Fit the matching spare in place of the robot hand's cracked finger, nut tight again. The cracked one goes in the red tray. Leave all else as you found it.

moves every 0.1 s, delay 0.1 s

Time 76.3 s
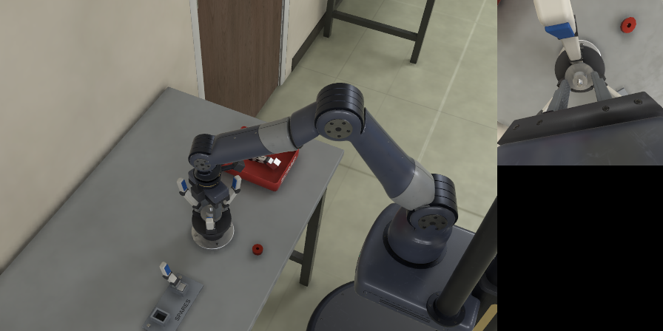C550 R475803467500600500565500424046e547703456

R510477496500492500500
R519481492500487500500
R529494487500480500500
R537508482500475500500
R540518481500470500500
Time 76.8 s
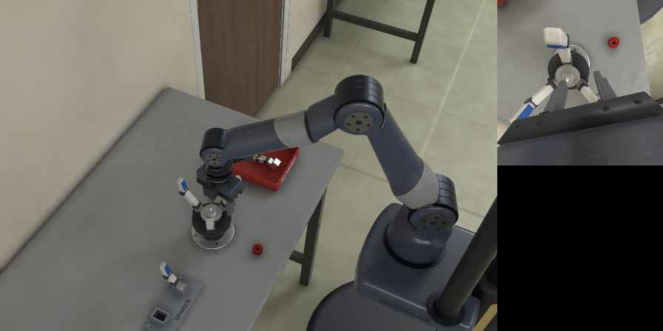C550 R485796462500600500583501444050e556696454

R538523483500468500500
R535528484499468500500
R532533486499469500500
R524536490500473500500
R515535494500479500500
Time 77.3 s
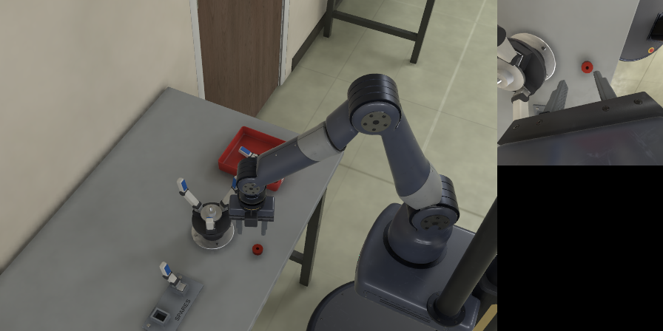C550 R503811452499600500600501499050e562691450

R508528497500486500500
R504519499500492500500
R502509500
hold
R501499500500500500500
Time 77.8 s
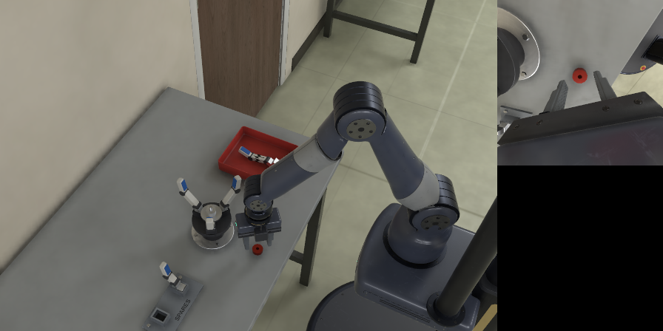C550 R506823451499600500598501518050e555696449

hold
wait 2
R501507500500500500492
R501515500
R500517501
R501514501
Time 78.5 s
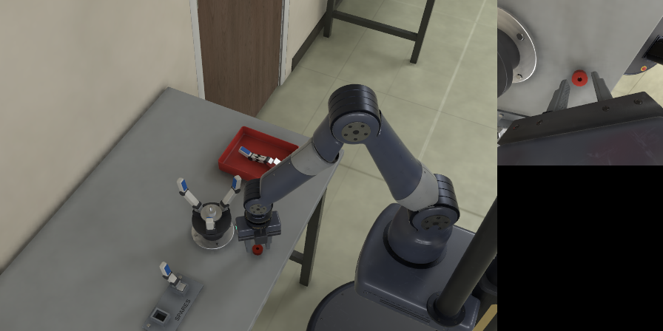C550 R506827451500600500598500518042e553698449

R501508500
R501502500
hold
R501499501500500501460
R501499501500500500460
